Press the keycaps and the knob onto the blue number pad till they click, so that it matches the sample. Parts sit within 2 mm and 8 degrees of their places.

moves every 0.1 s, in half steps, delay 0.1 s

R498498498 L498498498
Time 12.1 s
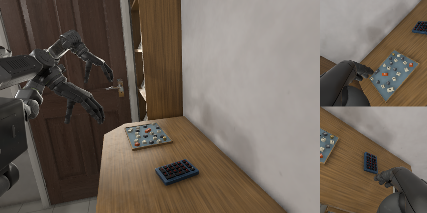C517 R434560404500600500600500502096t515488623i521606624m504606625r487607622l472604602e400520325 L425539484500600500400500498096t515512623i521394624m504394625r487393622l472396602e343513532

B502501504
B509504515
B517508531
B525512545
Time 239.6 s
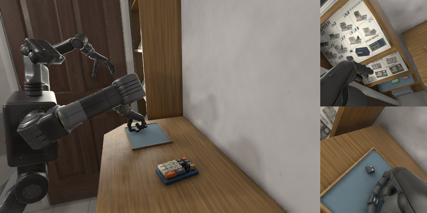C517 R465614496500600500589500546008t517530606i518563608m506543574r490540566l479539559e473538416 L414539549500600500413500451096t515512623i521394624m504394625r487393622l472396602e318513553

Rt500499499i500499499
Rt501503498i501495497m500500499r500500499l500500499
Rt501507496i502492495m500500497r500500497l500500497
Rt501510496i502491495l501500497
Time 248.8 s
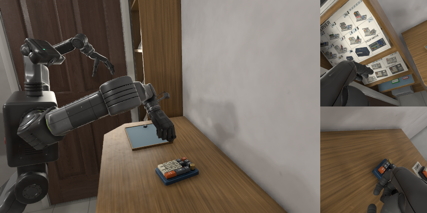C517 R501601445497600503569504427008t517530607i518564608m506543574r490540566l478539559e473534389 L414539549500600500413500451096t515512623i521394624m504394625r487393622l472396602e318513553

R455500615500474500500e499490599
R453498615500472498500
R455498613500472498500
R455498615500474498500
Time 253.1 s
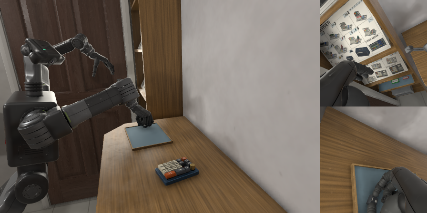C517 R475614510500600500596500471005t518532607i518560609m506543567r491540560l479539554e464545442 L414539549500600500413500451096t515512623i521394624m504394625r487393622l472396602e318513553

R500486496
R500472496500498500500
R506462481500490500500m500501498r499501499l500501498
R514458460500478500500
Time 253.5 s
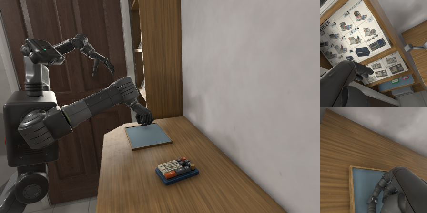C517 R475610510500600500596500473005t518532607i518560609m507543565r491541558l479540553e464544441 L414539549500600500413500451096t515512623i521394624m504394625r487393622l472396602e318513553

R527454427500458500500
R539456400500440500500m500501499r500501499l500501499e544462353
R545470385500432500500e540478325
R545488383500430500500e527502319
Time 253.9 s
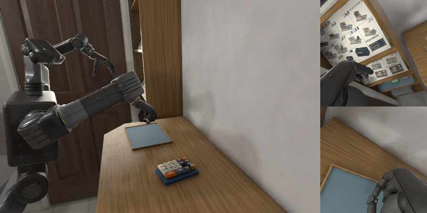C517 R484601490500600500599500514006t518532607i518560609m506545563r490542556l478542551e473536410 L414539549500600500413500451096t515512623i521394624m504394625r487393622l472396602e318513553

R545500383500430502500e510524314
R545498385500428502500e490534314
R543498385500430500500
R542496390500434500500
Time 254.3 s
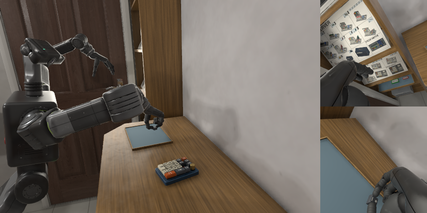C517 R493601466500600500579500562006t518532607i518560609m506545562r490542556l478542551e472543371 L414539549500600500413500451096t515512623i521394624m504394625r487393622l472396602e318513553

R538498398500438500500
R539498404500442500500
R539498406500442500500
R537498406500442500500
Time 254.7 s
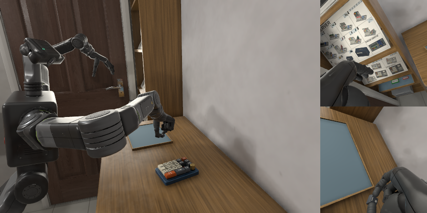C517 R502601444499600500545500589006t518532607i518560609m506545562r490542556l478542551e463553350 L414539549500600500413500451096t515512623i521394624m504394625r487393622l472396602e318513553

R535500406500442498500
R539500402500438498500
R540498396500432500500
R542498392500430500500
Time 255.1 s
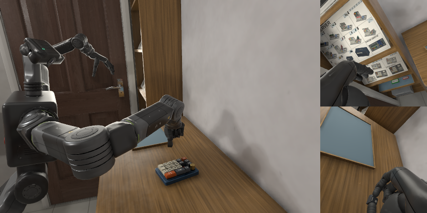C517 R510601423500600500501500600006t518532607i518560609m506545562r490542556l478542551e460558344 L414539549500600500413500451096t515512623i521394624m504394625r487393622l472396602e318513553

R542498392498430500500
R534506414498444500500
R523518444498460500500
R511524471498478500500
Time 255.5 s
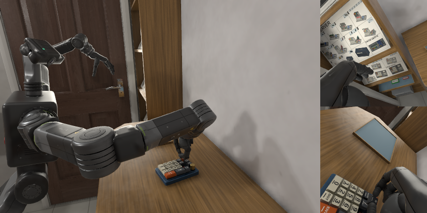C517 R518602405500600501464499593006t518532607i518560609m506545562r490542556l478542551e462559348 L414539549500600500413500451096t515512623i521394624m504394625r487393622l472396602e318513553

R501520490
R498510498
hold
R498498502498500498500
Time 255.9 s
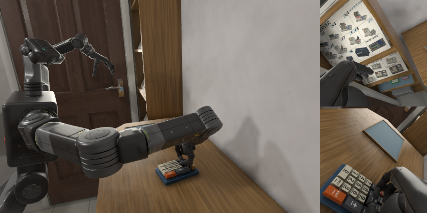C517 R519606403500600501458499591006t518532607i518560609m506545562r490542556l478542551e464561349 L414539549500600500413500451096t515512623i521394624m504394625r487393622l472396602e318513553

hold
hold
R498498500500498500500
R500502498500496500500
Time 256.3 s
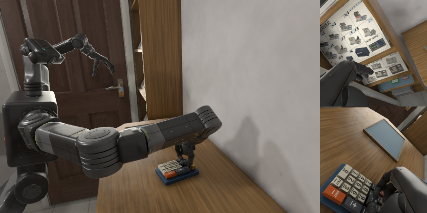C517 R519606403500600500458500591006t518532607i518560609m506545562r490542556l478542551e464561350 L414539549500600500413500451096t515512623i521394624m504394625r487393622l472396602e318513553

R500506498500496500500
R498508500
R498508502
R498506500t500511495i503489493r500501500
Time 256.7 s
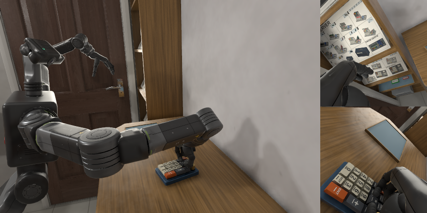C517 R519608403500600500456500590006t518532607i518560609m506545562r490542556l478542551e464561350 L414539549500600500413500451096t515512623i521394624m504394625r487393622l472396602e318513553

R498502500
R498500500
hold
hold
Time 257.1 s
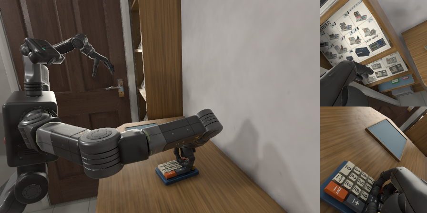C517 R519609403500600500456500590005t518532607i521560608m506545562r490543556l478542551e464561350 L414539549500600500413500451096t515512623i521394624m504394625r487393622l472396602e318513553

Rt500507497i500492496
Rt500502499i500498499
Rt500499500i500501500
Rt500498500i500502500
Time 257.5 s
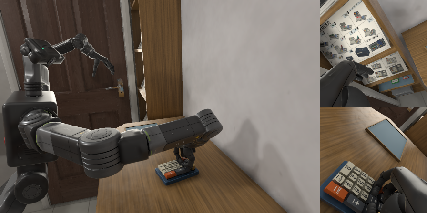C517 R519609403500600500456500590005t518532607i520560608m506545562r490543556l478542551e464561350 L414539549500600500413500451096t515512623i521394624m504394625r487393622l472396602e318513553

Rt500497500i500503500
hold
hold
Ri500502500
R498496502
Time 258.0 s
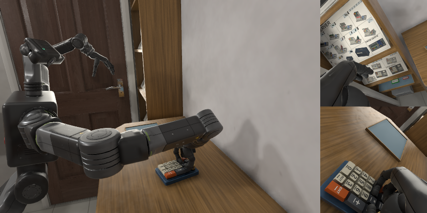C517 R519609403500600500456500590010t518529607i520563608m506545562r490543556l478542551e464561350 L414539549500600500413500451096t515512623i521394624m504394625r487393622l472396602e318513553

R498492500i500501501
R502488496498500498500m500500501
R512490483492500497500t500501500i499500500m500499505r500498504l500499501e505486508
R518494476487500495500i498500499m500499506r500499504l501498505
R510500483491500495500m500500506r500498507l500498504
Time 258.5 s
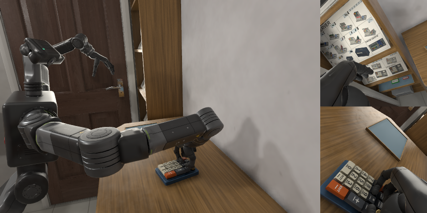C517 R520608401501600497456503590010t518529607i520564609m506545564r490542557l478542551e465560351 L414539549500600500413500451096t515512623i521394624m504394625r487393622l472396602e318513553

R501506494m500500506l501498506
R498510498i499500500m500499505r500499505
R498510500m500499504r500500502l501499504
R500514500r500500502
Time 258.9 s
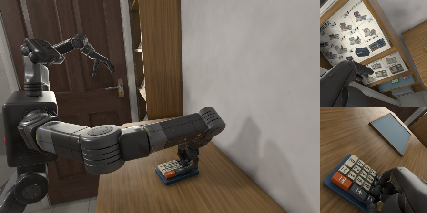C517 R522609399503600494456507590008t518530607i518563607m506544573r490540565l479539558e465560351 L414539549500600500413500451096t515512623i521394624m504394625r487393622l472396602e318513553

R500516498l500500501
hold
R502512496i499503503
Ri499503504
Ri499504505
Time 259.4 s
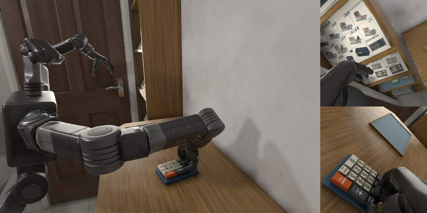C517 R522609399503600495456506590007t518530607i518562605m507543574r490540566l479539559e465560351 L414539549500600500413500451096t515512623i521394624m504394625r487393622l472396602e318513553

R502508496
R502496496i498504505
R502484498i498504505
R500474500i499504503
R496464498t499497500i499504500
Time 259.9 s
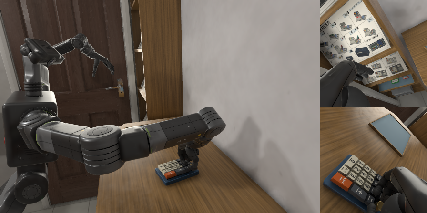C517 R522608398503600494456507590009t518530607i517565610m507543574r490540566l479539559e465560351 L414539549500600500413500451096t515512623i521394624m504394625r487393622l472396602e318513553

R485458489500500500500t499491500i500507497
R473452474502500502500t498487500i499511497
R456444456504500502500t499488501i499510499
R442434443506500501500t499492501
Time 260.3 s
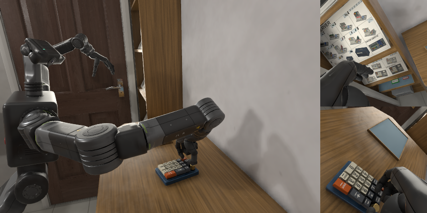C517 R518598395502600495456506590024t516520607i516575608m506543574r490540566l479539559e461558346 L414539549500600500413500451096t515512623i521394624m504394625r487393622l472396602e318513553

R438420436506500503500
R442412439506500503500
R456426456504500504500
R471450475
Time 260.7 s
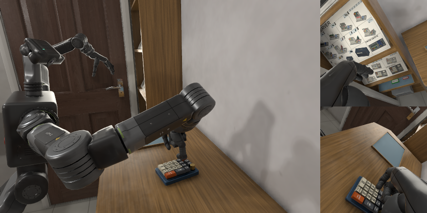C517 R506582382502600500456501590031t516515608i516579609m506543574r490540566l479539559e452558337 L414538549500600500413500451096t515512623i521394624m504394625r487393622l472396602e318513553

R487474491
hold
hold
hold
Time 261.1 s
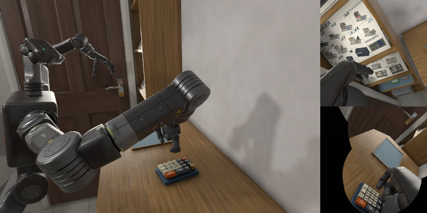C517 R504577380500600500456500590031t516515608i516579609m506543574r490540566l479539559e452558337 L414539549500600500413500451096t515512623i521394624m504394625r487393622l472396602e318513553

hold
hold
R498498504
R497498506
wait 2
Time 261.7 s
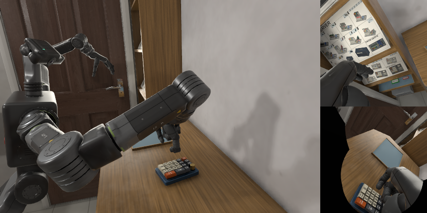C517 R504578380500600500456500590031t516515608i516579609m506543574r490540566l479539559e452558337 L414539549500600500413500451096t515512623i521394624m504394625r487393622l472396602e318513553

hold
hold
hold
hold
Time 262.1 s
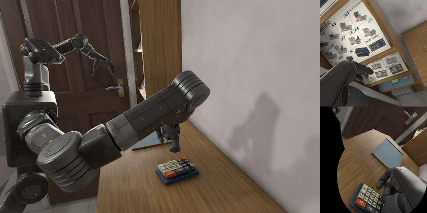C517 R503578380500600500456500590031t516515608i516579609m506543574r490540566l479539559e452558337 L414539549500600500413500451096t515512623i521394624m504394625r487393622l472396602e318513553

hold
hold
hold
hold
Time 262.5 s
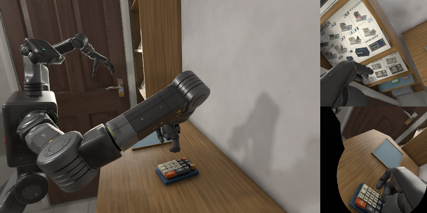C517 R503578380500600500456500590031t516515608i516579609m506543574r490540566l479539559e452558337 L414539549500600500413500451096t515512623i521394624m504394625r487393622l472396602e318513553

done
